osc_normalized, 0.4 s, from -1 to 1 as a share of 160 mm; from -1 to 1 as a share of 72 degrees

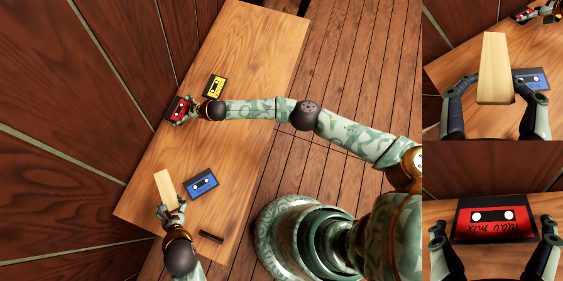R 707 -200 12, 83 -1 -56, -1 -100 0, 83, tips 0 -62 89, 0 61 89. L 585 102 100, 54 -54 -65, -71 -71 0, 33, tips 0 25 96, 0 -19 96. Camera 448 114 730, 15 -32 -93, -93 -38 -2

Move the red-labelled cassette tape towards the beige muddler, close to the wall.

[-0.217, 0.175, 0.200, -0.014, 0.039, 0.108, -1.00, 0.000, 0.007, 0.002, 0.000, 0.000, 0.000, 0.000, 0.000, 0.000, 0.000, 0.000, 0.000, 0.55, 0.000, 0.000, 0.000, 0.000, 0.000, 0.000]
